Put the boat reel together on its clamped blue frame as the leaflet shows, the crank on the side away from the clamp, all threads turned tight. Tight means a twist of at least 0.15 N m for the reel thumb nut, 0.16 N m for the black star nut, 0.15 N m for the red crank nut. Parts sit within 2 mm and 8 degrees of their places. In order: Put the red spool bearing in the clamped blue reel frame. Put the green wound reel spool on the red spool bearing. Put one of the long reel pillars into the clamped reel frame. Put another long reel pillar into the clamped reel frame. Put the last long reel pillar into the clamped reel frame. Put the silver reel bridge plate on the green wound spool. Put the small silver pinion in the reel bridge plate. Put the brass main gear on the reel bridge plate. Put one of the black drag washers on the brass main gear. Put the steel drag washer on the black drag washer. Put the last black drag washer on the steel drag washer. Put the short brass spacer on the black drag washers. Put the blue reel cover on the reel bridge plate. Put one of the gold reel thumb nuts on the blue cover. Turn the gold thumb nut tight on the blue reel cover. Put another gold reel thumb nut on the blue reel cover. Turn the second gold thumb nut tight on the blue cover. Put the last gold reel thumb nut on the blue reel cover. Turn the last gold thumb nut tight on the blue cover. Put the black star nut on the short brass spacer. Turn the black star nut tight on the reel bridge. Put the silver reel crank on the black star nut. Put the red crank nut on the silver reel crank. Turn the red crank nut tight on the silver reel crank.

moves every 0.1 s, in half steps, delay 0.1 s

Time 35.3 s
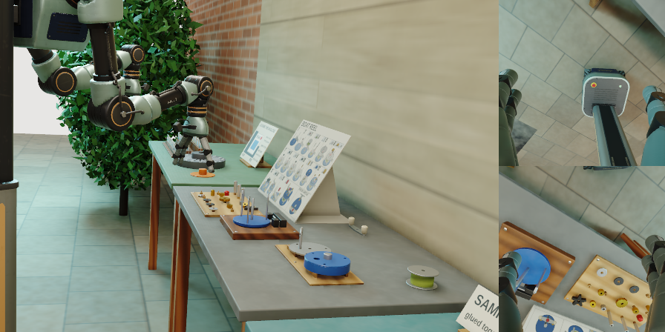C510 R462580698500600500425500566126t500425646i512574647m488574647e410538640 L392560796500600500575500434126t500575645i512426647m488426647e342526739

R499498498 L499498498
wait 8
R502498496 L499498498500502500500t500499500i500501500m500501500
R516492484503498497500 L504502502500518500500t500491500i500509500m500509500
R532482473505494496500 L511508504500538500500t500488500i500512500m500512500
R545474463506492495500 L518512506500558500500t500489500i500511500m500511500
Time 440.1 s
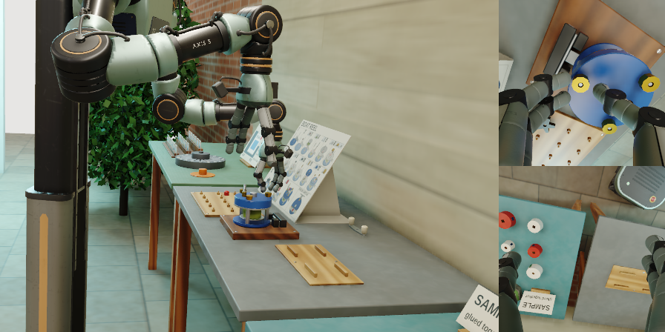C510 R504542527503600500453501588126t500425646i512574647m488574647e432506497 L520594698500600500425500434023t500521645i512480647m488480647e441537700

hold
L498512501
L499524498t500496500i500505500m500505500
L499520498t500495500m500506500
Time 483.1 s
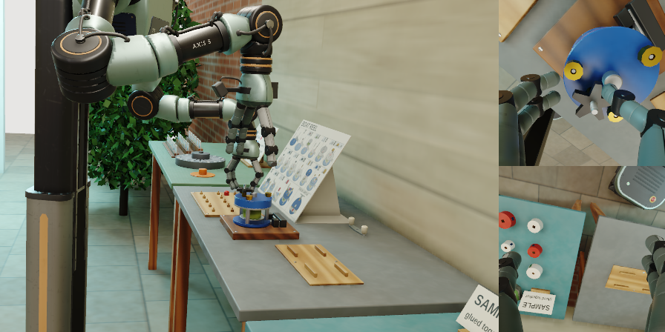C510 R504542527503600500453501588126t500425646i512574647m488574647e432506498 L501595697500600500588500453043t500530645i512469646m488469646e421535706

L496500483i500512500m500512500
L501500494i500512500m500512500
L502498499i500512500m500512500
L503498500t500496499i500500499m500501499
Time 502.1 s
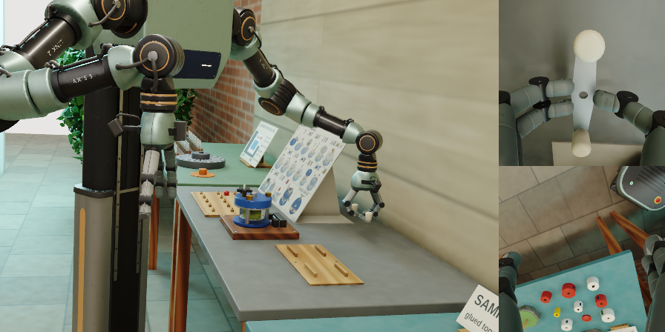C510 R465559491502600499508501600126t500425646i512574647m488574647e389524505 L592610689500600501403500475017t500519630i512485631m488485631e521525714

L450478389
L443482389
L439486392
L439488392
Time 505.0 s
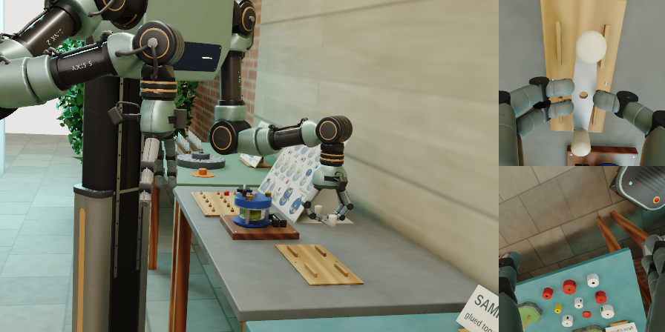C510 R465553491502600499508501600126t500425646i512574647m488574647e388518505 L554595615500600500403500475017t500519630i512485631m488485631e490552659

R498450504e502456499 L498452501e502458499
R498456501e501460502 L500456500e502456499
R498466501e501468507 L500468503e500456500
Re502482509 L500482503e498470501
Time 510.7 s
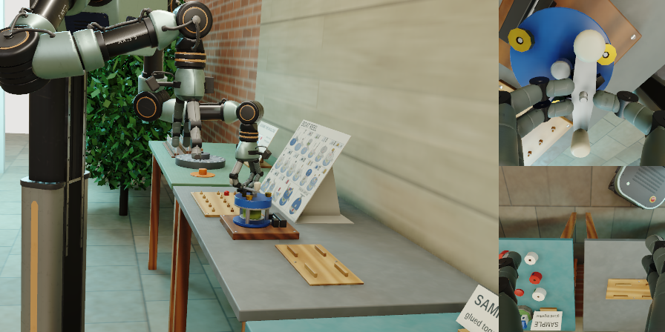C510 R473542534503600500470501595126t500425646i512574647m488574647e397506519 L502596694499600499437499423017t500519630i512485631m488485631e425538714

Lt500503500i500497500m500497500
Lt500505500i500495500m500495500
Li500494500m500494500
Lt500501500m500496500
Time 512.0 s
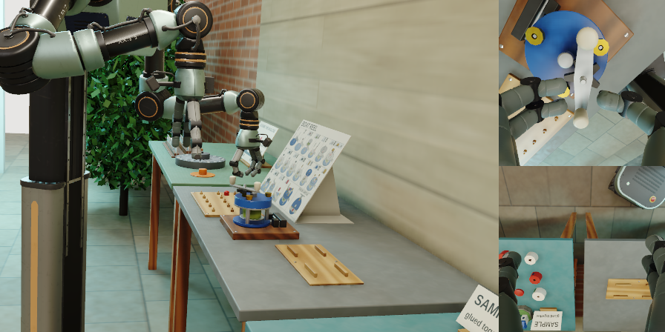C510 R473542534503600500470501595126t500425646i512574647m488574647e397506519 L502585694500600500437500423027t500523630i512478631m488479631e426538716

hold
hold
hold
Lt500502503i500498502m500497502
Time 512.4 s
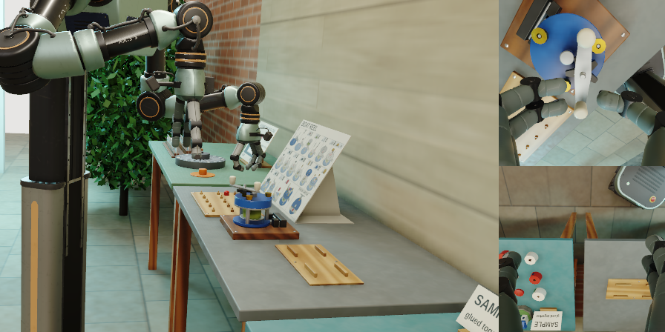C510 R473542534503600500470501595126t500425646i512574647m488574647e397506519 L502582694500600500437500423027t500523630i512478631m488479631e427538716

Lt500514511i500486511m500485511
Lt500531517i500466517m500466517
Lt500545513i500457513m500456513
Li500462505m500462505
hold
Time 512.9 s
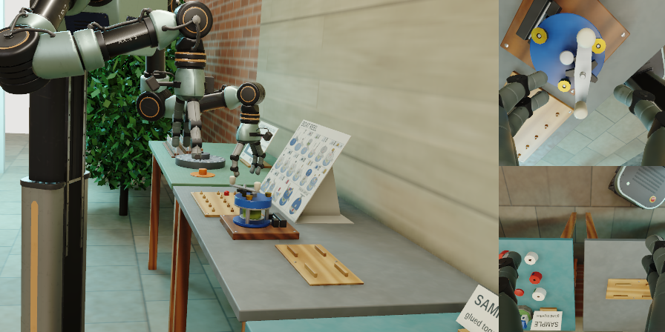C510 R473542534503600500470501595126t500425646i512574647m488574647e397506519 L502582694500600500437500423085t500551646i512449648m488449647e427538716

Lt500511498i500490498m500490498
Li500497499m500497499
hold
L497500503t500499500i500502500m500502500
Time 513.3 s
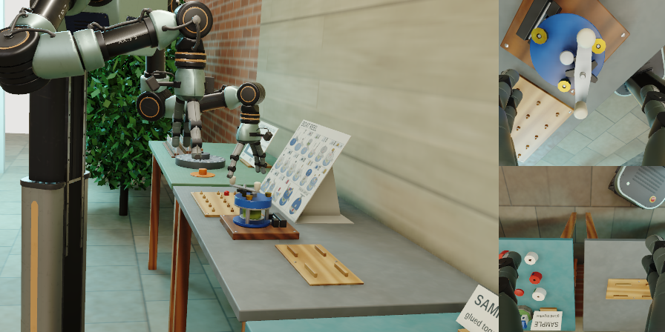C510 R473542534503600500470501595126t500425646i512574647m488574647e397506519 L502582694500600500437500423126t500574646i512427647m488427646e427538716

L496498517500498500500t500494500i500505500m500506500
L492496535500494500500i500505500
L491496549500492500500t500495500i500504500m500505500
L489498556500492500500t500496500i500504500m500505500
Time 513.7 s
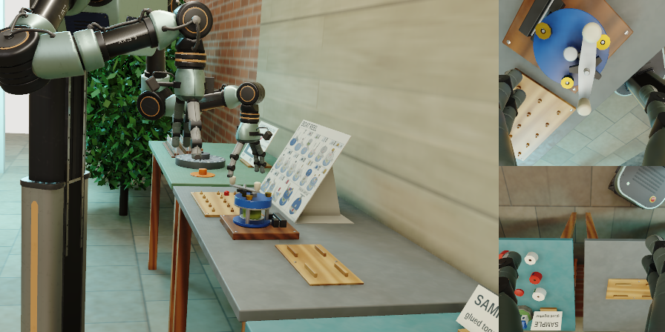C510 R473542534503600500470501595126t500425646i512574647m488574647e397506519 L501582697500600500438500421122t500570646i512431647m488432647e427536721

L490498557500490500500i500505500m500505500
L489498556500490500500t500497500m500505500
L490502554500490500500t500497500i500504500m500504500
L490506554500492500500t500497500i500504500m500504500
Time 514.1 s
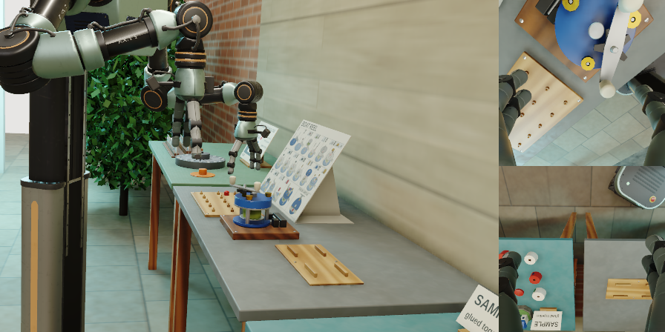C510 R473541534503600500470501595126t500425646i512574647m488574647e397506519 L499582708500600500444500417112t500566646i512437647m488438647e426529738

L489510553499492498500t500497500i500504500m500504500
L489514556499490498500t500496500i500504500m500505500
L489516556500490500500i500504500m500505500
L489518556500490500500t500495500i500504500m500505500
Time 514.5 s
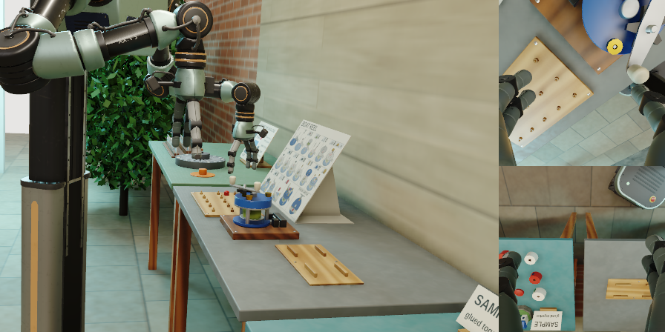C510 R473542534503600500470501595126t500425646i512574647m488574647e397506519 L498584719500600500449500414103t500562646i512441647m488442647e426519753

L489518556500490500500i500504500m500504500
L490518554500490500500t500496500i500504500m500505500
L490516554500492500500t500492500i500504500m500505500
L490518554500492500500t500496500i500505500m500505500
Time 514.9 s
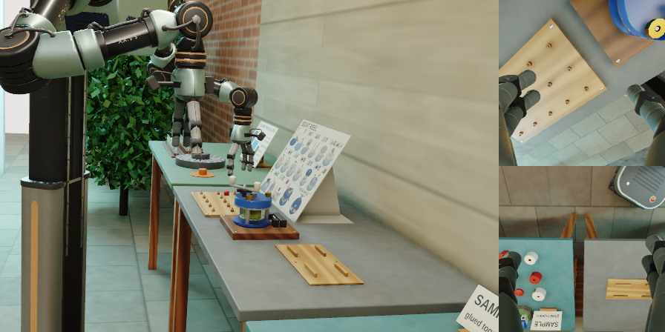C510 R473542534503600500470501595126t500425646i512574647m488574647e397506519 L496588731500600500455500411094t500557646i512445647m488447647e427508763

L489518556500490500500t500492500i500505500m500505500
L488518554500490500500t500497500i500505500m500505500
L489516556502490499500t500493500i500505500m500505500
L490518554500490497500t500498500i500505500m500505500
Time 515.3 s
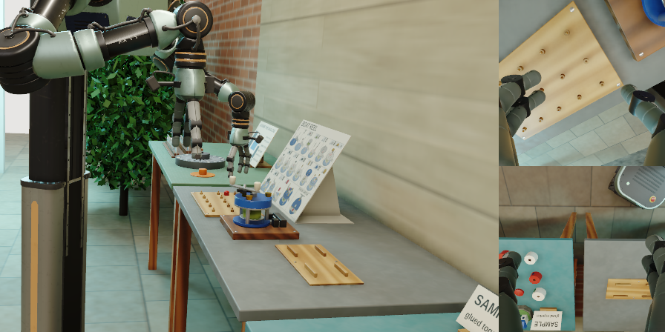C510 R473541534503600500470501595126t500425646i512574647m488574647e397506519 L494592742499600500461500408081t500550646i512451647m488453647e428499769

L490518554499490498500t500493500i500505500m500504500
L488518554500492500500t500497500i500505500m500505500
L488516554500492500500t500493500i500505500m500505500
L489518556500490500500t500497500i500505500m500505500
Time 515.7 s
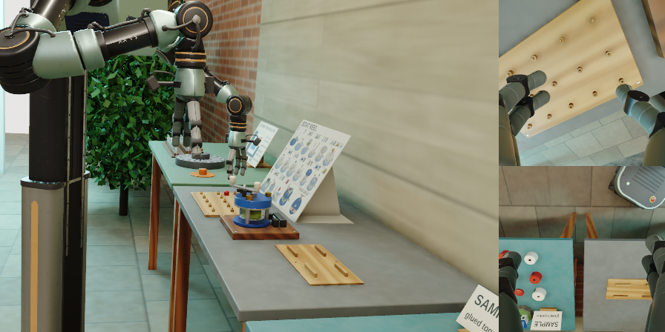C510 R473541534503600500470501595126t500425646i512574647m488574647e397506519 L492596753500600500468500405070t500544646i512456647m488458647e429493773

L490516554500490500500t500496500i500505500m500505500
L489518553500492500500t500496500i500505500m500505500
L488518554502492499500t500495500i500505500m500505500
L489518553502490499500t500495500i500505500m500505500
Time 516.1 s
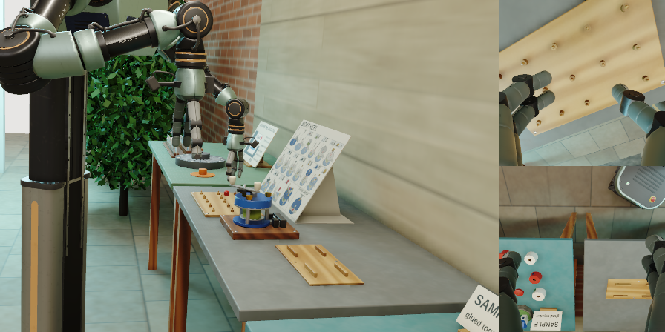C510 R473542534503600500470501595126t500425646i512574647m488574647e397506519 L490600765500600500474499403060t500540646i512462647m488464647e430491773

L489516553500490500500t500495500i500505500m500505500
L489516553500490500500t500494500i500505500m500505500
L488518554500490500500t500494500i500505500m500505500
L489518553500490500500t500494500i500505500m500505500
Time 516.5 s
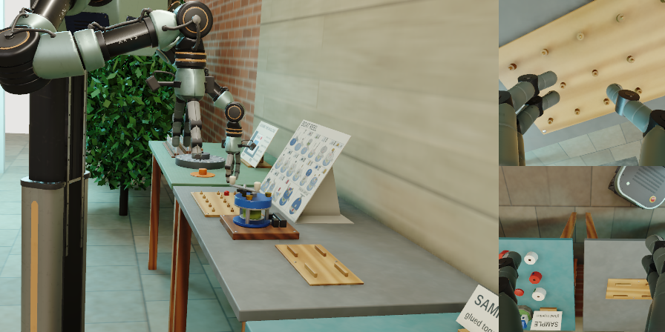C510 R473541534503600500470501595126t500425646i512574647m488574647e397506519 L489604776500600500481500402049t500534646i512467647m488469647e429492773

L490518554502492499500t500494500i500505500m500504500
L490518554502492499500t500494500i500505500m500505500
L489518553500490500500t500494500i500505500m500504500
L489516553500490500500t500495500i500505500m500505500
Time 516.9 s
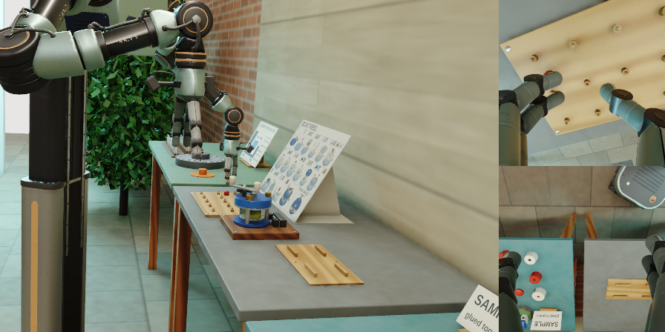C510 R473541534503600500470501595126t500425646i512574647m488574647e397506519 L487608787500600500487500401036t500527646i512473647m488474647e429497770

L490514547502492499500i500505500
L492512540503494500500t500496498i500503499
L493508526t500499500i500503500
L496502511500498500500
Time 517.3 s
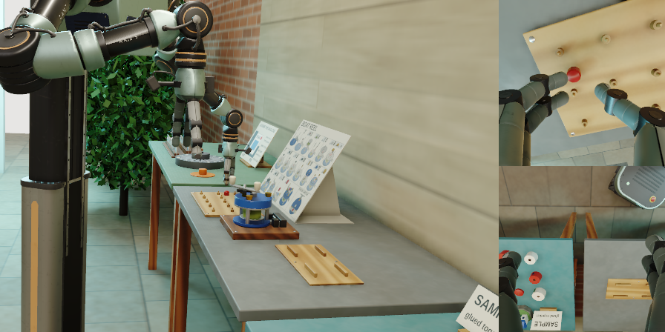C510 R473541534503600500470501595126t500425646i512574647m488574647e397506519 L485611797500600500493500400026t500522646i512478647m488479647e432502768

hold
hold
hold
hold
hold
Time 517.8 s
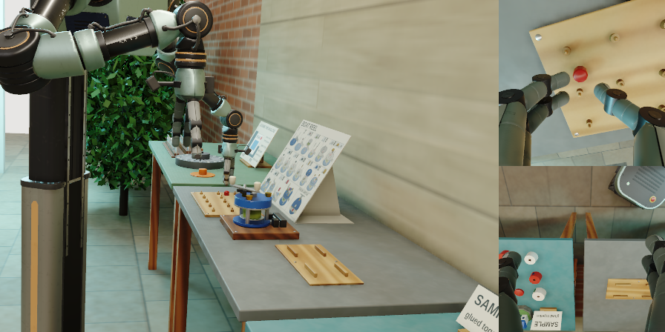C510 R473541534503600500470501595126t500425646i512574647m488574647e397506519 L485612798500600500494500400025t500522646i512480647m488479647e432503767

hold
L497496500
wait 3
L498520501
L498542501
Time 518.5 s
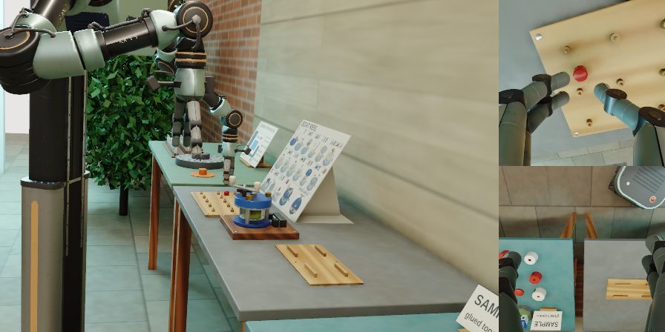C510 R473541534503600500470501595126t500425646i512574647m488574647e397506519 L485612798500600500494500400025t500522646i512480647m488479647e432502767

L499552498
L500544500
L499526498
hold
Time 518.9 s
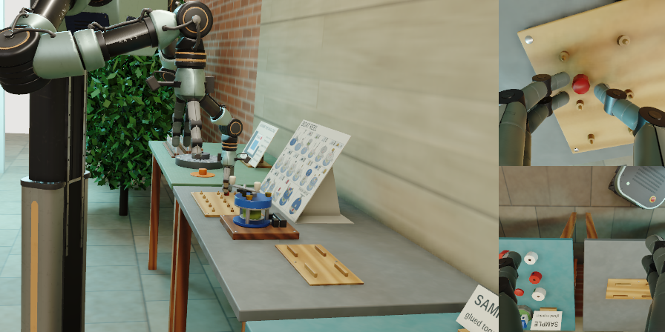C510 R473541534503600500470501595126t500425646i512574647m488574647e397506519 L485621799500600499494499400025t500522646i512480647m488479647e438511760

hold
hold
Lt500495499i500504500m500504500
Lt500494500i500505500m500505500
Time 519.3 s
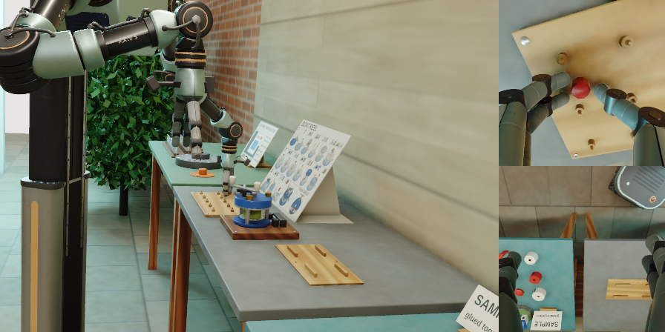C510 R473541534503600500470501595126t500425646i512574647m488574647e397506519 L485622798500600500494500400025t500522646i512480647m488479647e439512759

Li500505500m500505500
Lt500495500i500505500m500505500
Lt500494500i500505500m500505500
Lt500499500i500501500m500505500
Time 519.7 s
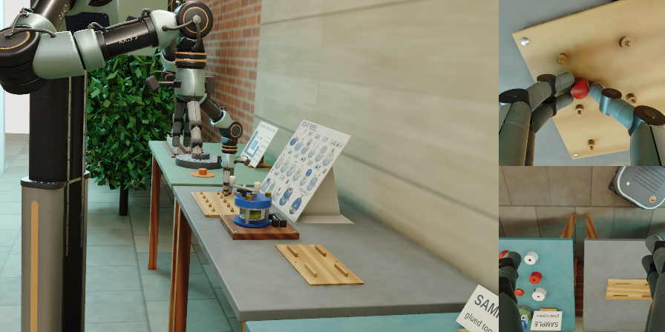C510 R473542534503600500470501595126t500425646i512574647m488574647e397506519 L485622798500600500494500400015t500516646i512484647m488484647e439512759

Lt500498499i500502499m500501499
Lt500495497i500505498m500503498
Lt500492497i500507498m500504498
Lt500492497i500506498
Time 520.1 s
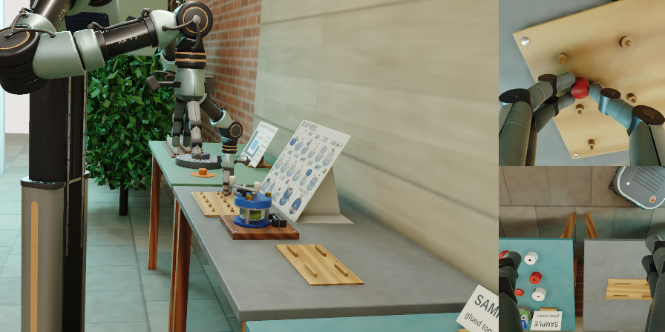C510 R473541534503600500470501595126t500425646i512574647m488574647e397506519 L485622798500600500494500400013t500515646i512485647m488486647e439512759

hold
hold
L498482501
L499466496
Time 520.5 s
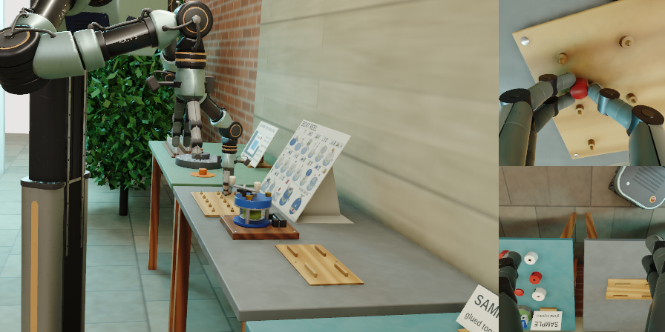C510 R473541534503600500470501595126t500425646i512574647m488574647e397506519 L485622798500600500494500400011t500514645i512485647m488486646e439512759

L501452473502498499500
L505450444
L509452417500496500500
L513452399498496501500
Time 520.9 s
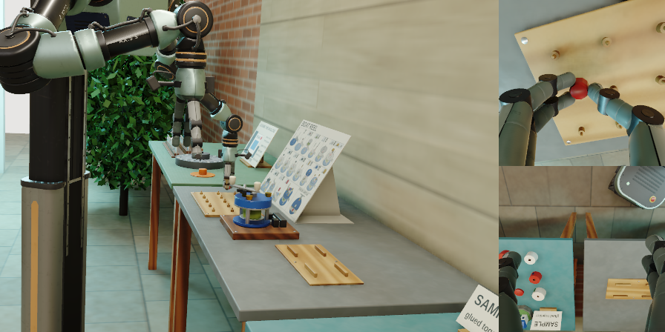C510 R473541534503600499470501595126t500425646i512574647m488574647e397506519 L486614793500600501495501400011t500514645i512485647m488486646e431504766

L515454389498496501500
L515454386497496500500
L514456388497494500500
L515454389
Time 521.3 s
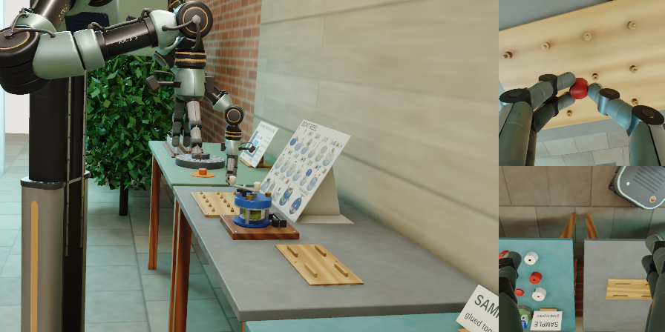C510 R473542534503600500470501595126t500425646i512574647m488574647e397506519 L489605771500600501498501400011t500514645i512485647m488486646e428495771

L514454388500496500500
L513454390500496500500
L513456390498494501500
L515454389
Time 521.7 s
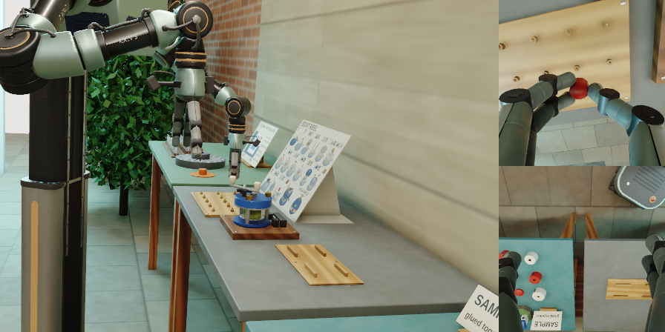C510 R473541534503600500470501595126t500425646i512574647m488574647e397506519 L492596749500600501501501400011t500514645i512485647m488486646e427496771

L515456389499496498500
L513456390499496498500
L512458392500496500500
L514460388500496500500
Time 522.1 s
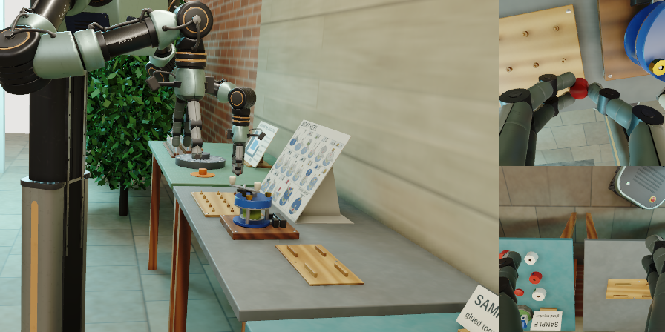C510 R473541534503600500470501595126t500425646i512574647m488574647e397506519 L495587726500600500504500400011t500514645i512485647m488486646e425512760

L513476390500496500500
L515490389500496500500
L510498409501496502500
L507500432
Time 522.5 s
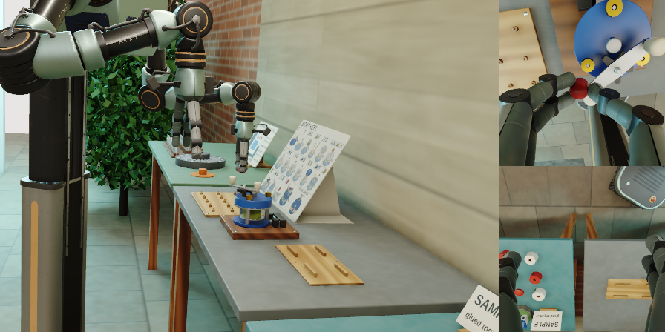C510 R473542534503600500470501595126t500425646i512574647m488574647e397506519 L499582703501600500507500400011t500514645i512485647m488486646e425533731

L502500462500498500500
L499500486
L498500501
hold
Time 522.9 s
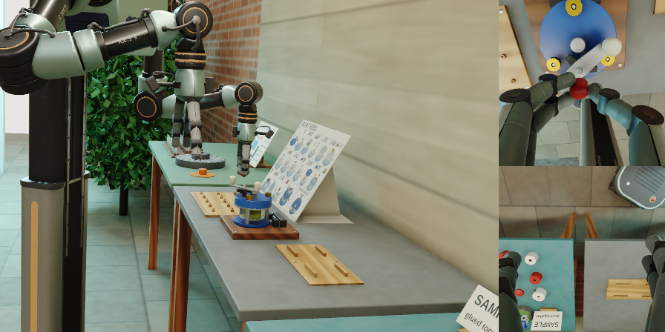C510 R473542534503600500470501595126t500425646i512574647m488574647e397506519 L500581692500600501509501400011t500514645i512485647m488486646e425538714

hold
hold
hold
L500500503
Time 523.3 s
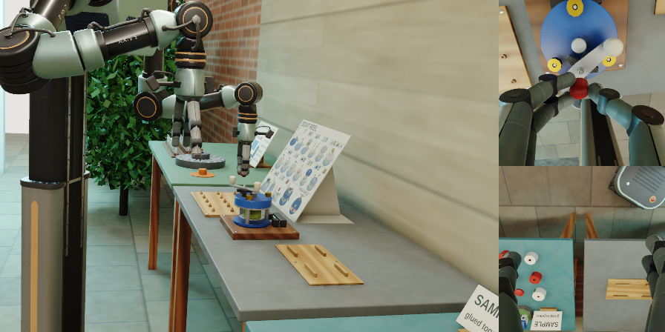C510 R473542534503600500470501595126t500425646i512574647m488574647e397506519 L500582693500600500509500400011t500514645i512485647m488486646e425538714

hold
hold
hold
L498500501
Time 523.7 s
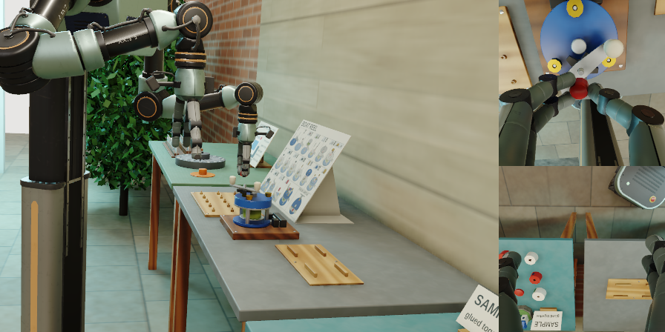C510 R473542534503600500470501595126t500425646i512574647m488574647e397506519 L500582693500600500509500400011t500514645i512485647m488486646e425538715

L498504501
L501512502502500499500
L503522500504500499500
L504524499504500499500
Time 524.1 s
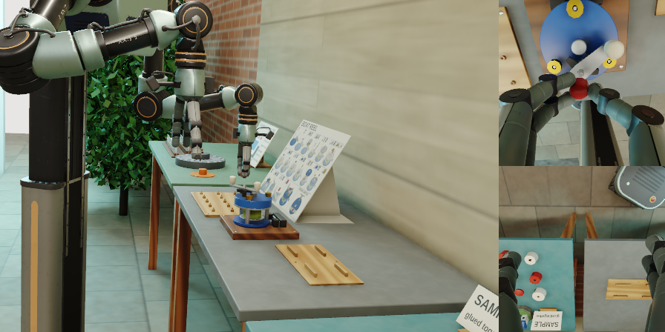C510 R473542534503600500470501595126t500425646i512574647m488574647e397506519 L501583693500600501509501400011t500514645i512485647m488486646e425538714

L504520499504500499500
L503516500
L500512500
L498512501
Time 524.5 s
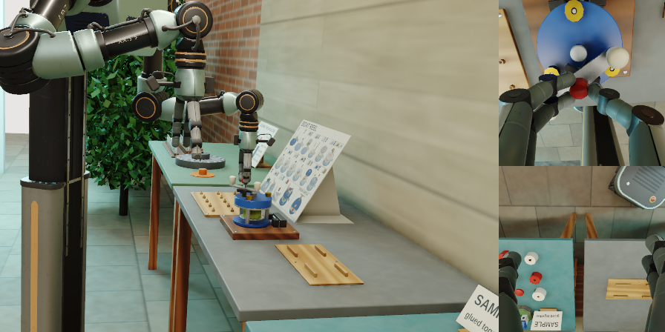C510 R473542534503600500470501595126t500425646i512574647m488574647e397506519 L502588693500600504509504400011t500514645i512485647m488486646e425539710

L497510503
Lt500494498i500507497m500505498
hold
hold
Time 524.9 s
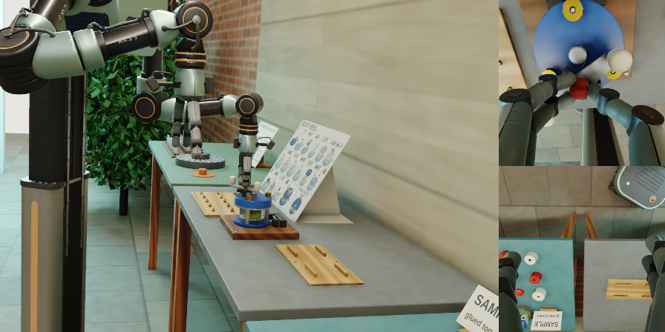C510 R473542534503600500470501595126t500425646i512574647m488574647e397506519 L502590693501600504509504400011t500514645i512485647m488486646e424539710

L497500503500544500500t500493497m500505498
L497500503500588500500t500492497i500508497m500506498
L495500504500610500500
L495498504499608498500
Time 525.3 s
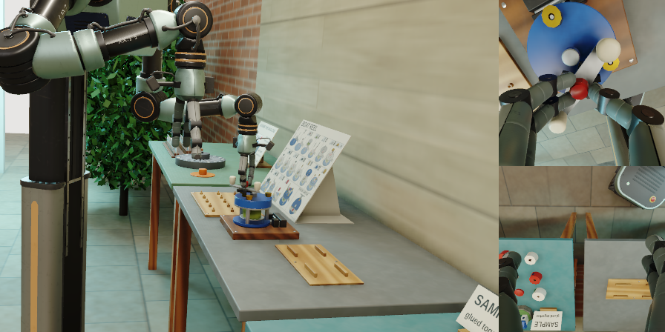C510 R473542534503600500470501595126t500425646i512574647m488574647e397506519 L501590693502600503469504405011t500514645i512486646m488486646e424538710

L497498505499610498500
L497500505500610500500
L497500505500610500500
L498498504500604500500t500494498i500506498m500504499
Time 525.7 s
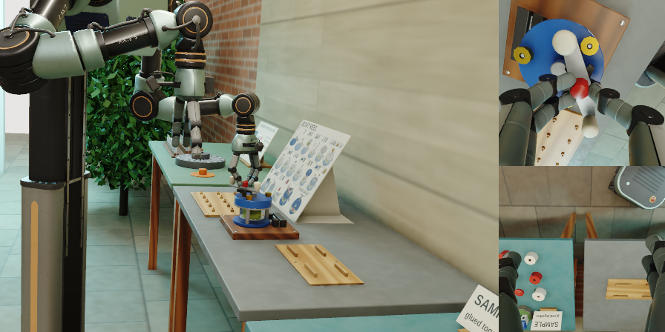C510 R473542534503600500470501595126t500425646i512574647m488574647e397506519 L501590693504600501411504455011t500514645i512486646m488487646e422538713

L500498503501558504500t500498499i500502499m500501499
L501498502502504509500t500501500i500499500m500499500
L503498500501452507500t500502500i500498500m500498500
L502498499500416503500t500503500i500497500m500497500
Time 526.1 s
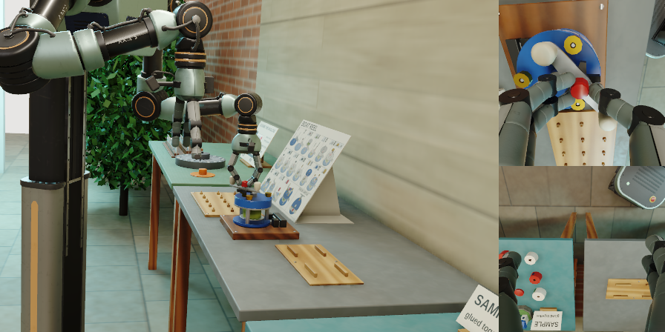C510 R473542534503600500470501595126t500425646i512574647m488574647e397506519 L501590693500600500402500481013t500516646i512485647m488486646e424538714

L500498500500398500500
L498498501500394500500
L498500501499394498500
L500500500499394498500
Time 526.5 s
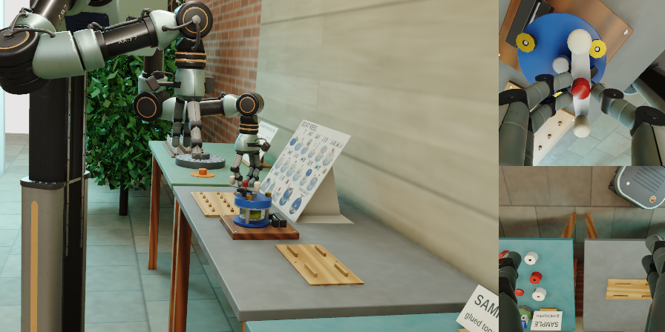C510 R473542534503600500470501595126t500425646i512574647m488574647e397506519 L501590693500600500438500422018t500518646i512482647m488483646e425538714

L500498500500394500500t500501500
L500498500500402500500t500495500i500504500m500503501
L498500501500444500500i500505500m500504501
L497500503500496500500t500494500i500505500m500504500
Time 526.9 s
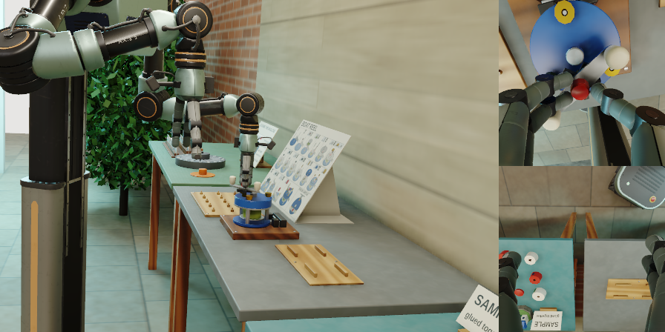C510 R473542534503600500470501595126t500425646i512574647m488574647e397506519 L502590693500600500503500400016t500517646i512483647m488484647e425538714

L497498503500548500500t500500499i500505500m500501500
L497498503500586500500t500497499i500501500m500503499
L497500503500604500500t500493497i500503498m500505498
L497500503500604500500t500490496i500505497m500507497
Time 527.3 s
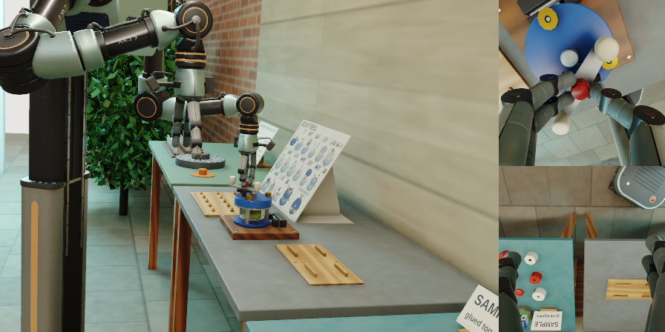C510 R473542534503600500470501595126t500425646i512574647m488574647e397506519 L502590693500600500465500406013t500516646i512486647m488485647e425538714

L497500503500606500500t500492497i500505498m500505498
L497498505500606500500t500491497
L497498505500608500500i500505498m500506498
L498498504500600500500t500493498i500504499m500505499
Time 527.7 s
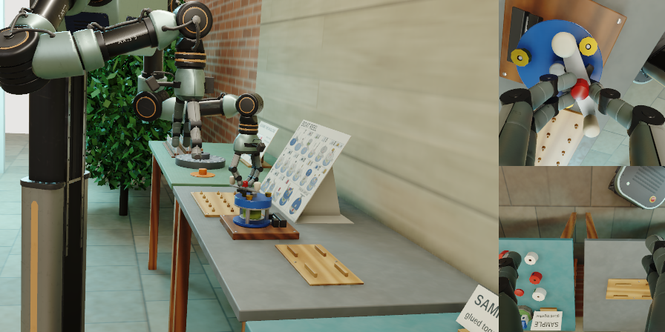C510 R473542534503600500470501595126t500425646i512574647m488574647e397506519 L501590693500600500411500455011t500515646i512486646m488486646e425538714

Lt500498499i500502499m500502499
L500498503500504500500t500501500i500499500m500499500
L500498503500452500500t500503500i500498500m500498500
L500498503500416500500t500503500i500497500m500497500
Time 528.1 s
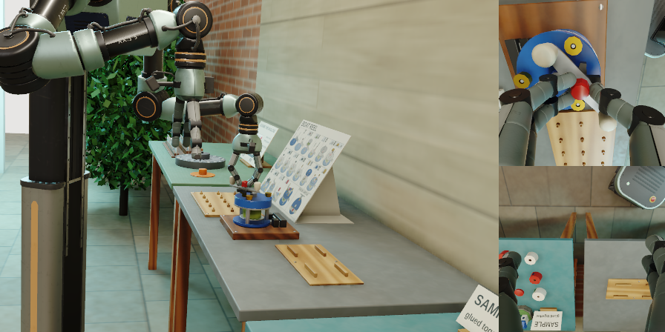C510 R473542534503600500470501595126t500425646i512574647m488574647e397506519 L501590693500600500402500482014t500516646i512486646m488485647e425538714

L498500501499396498500
L500500500499396498500
L500498500500394500500
L500498500500394500500i500499500
